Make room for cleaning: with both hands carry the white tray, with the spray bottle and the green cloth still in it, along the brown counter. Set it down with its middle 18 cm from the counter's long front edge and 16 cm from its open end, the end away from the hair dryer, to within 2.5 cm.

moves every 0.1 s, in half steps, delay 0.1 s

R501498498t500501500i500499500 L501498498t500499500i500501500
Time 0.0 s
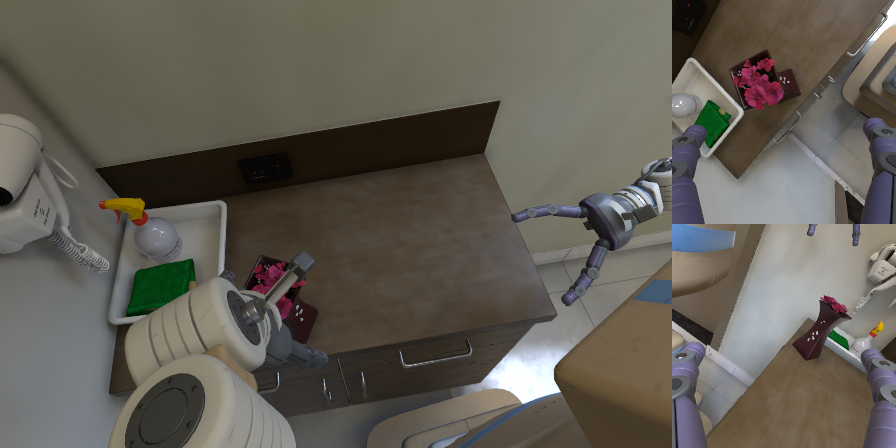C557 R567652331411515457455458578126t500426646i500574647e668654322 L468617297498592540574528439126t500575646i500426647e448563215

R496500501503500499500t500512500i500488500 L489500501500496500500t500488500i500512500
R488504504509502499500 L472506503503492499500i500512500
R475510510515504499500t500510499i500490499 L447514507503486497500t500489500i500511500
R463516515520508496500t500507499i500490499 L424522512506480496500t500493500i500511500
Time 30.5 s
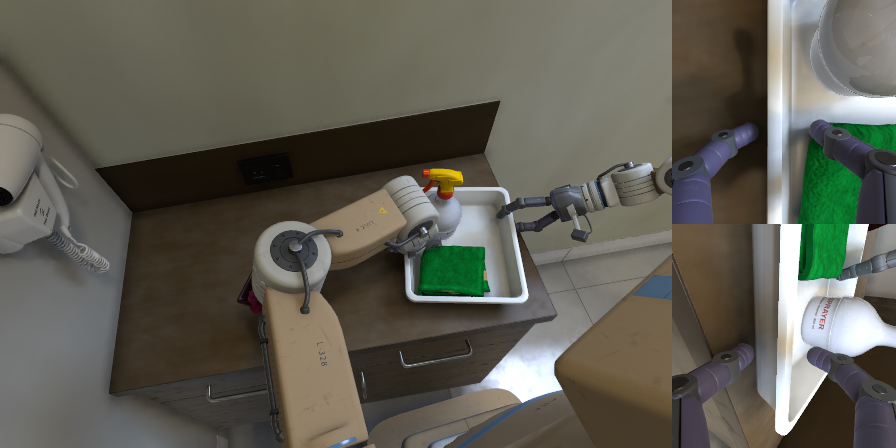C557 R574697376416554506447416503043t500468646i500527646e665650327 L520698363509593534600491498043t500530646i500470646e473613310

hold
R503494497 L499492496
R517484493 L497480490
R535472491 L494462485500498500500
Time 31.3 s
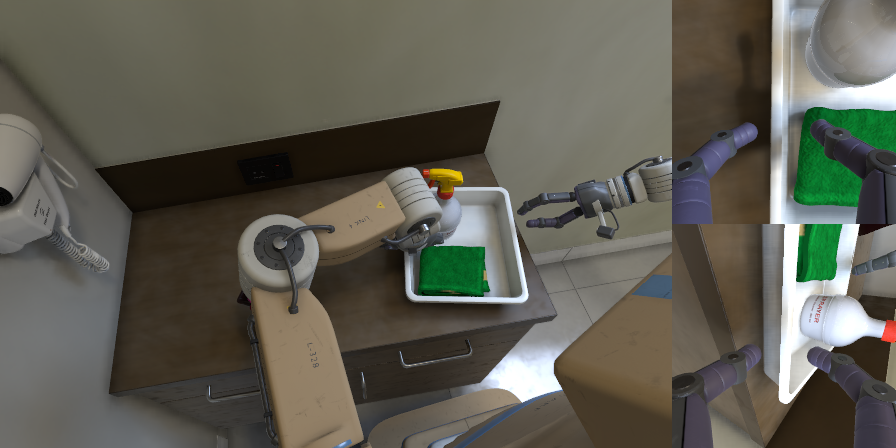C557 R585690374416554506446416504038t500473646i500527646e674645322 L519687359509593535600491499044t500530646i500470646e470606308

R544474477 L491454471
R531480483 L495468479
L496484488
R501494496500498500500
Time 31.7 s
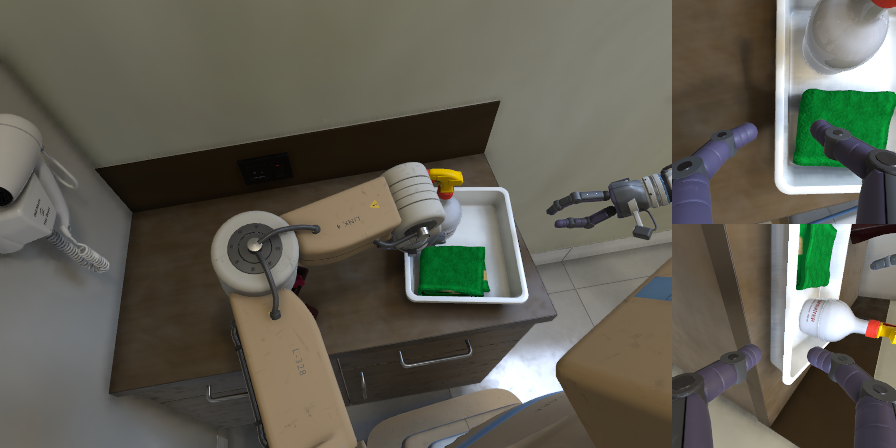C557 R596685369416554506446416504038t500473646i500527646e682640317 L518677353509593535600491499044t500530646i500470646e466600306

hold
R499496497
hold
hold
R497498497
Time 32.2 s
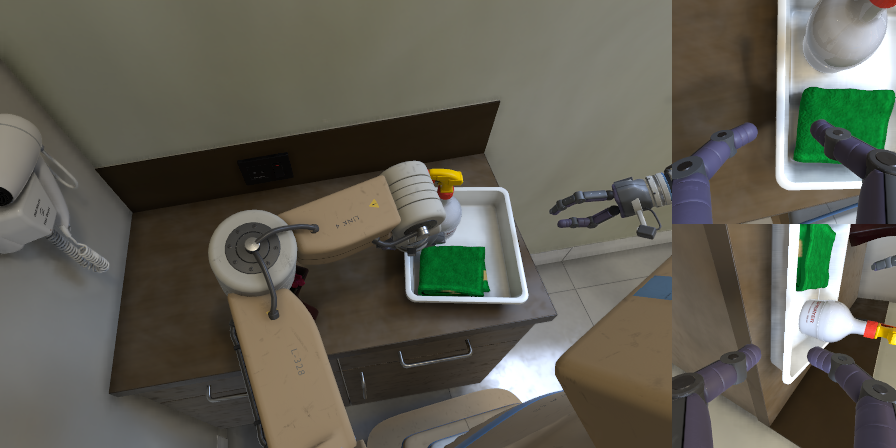C557 R596685369416554505446416503038t500473646i500527646e682640317 L518677353508593534600491499044t500530646i500470646e466599306

R494498498 L497498497
hold
hold
hold
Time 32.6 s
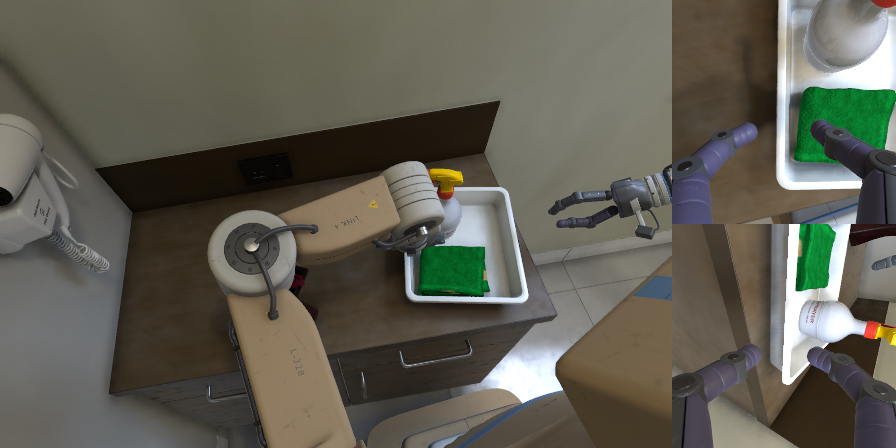C557 R596685369416554505446416503038t500473646i500527646e681640317 L518677353508593534600491499044t500530646i500470646e466599305

hold
hold
hold
hold
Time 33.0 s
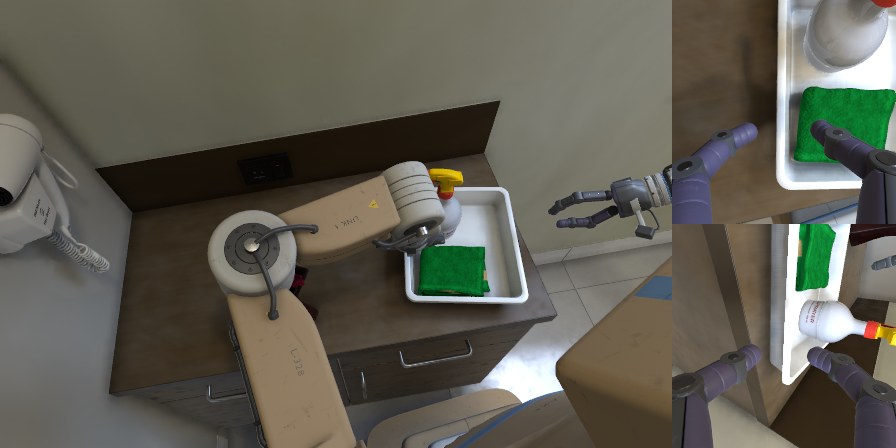C557 R596685369416554505446416503038t500473646i500527646e681640317 L518677353508593534600491499044t500530646i500470646e466599305

hold
hold
hold
hold
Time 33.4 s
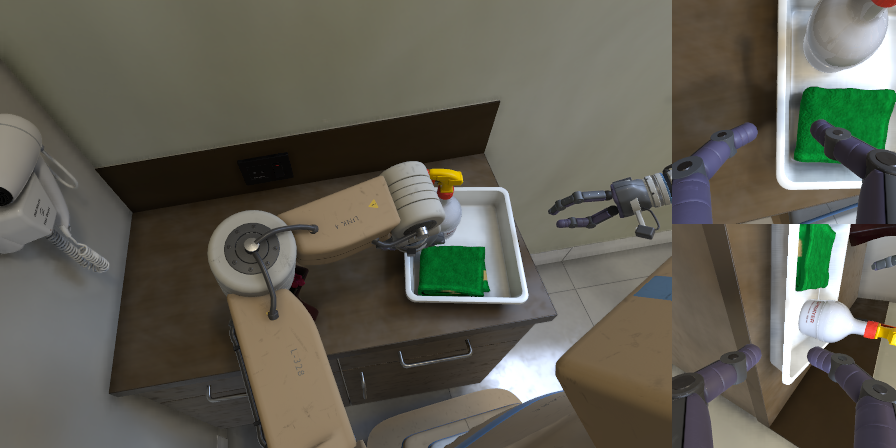C557 R596685369416554505446416503038t500473646i500527646e681640317 L518677353508593534600491499044t500530646i500470646e466599305

done
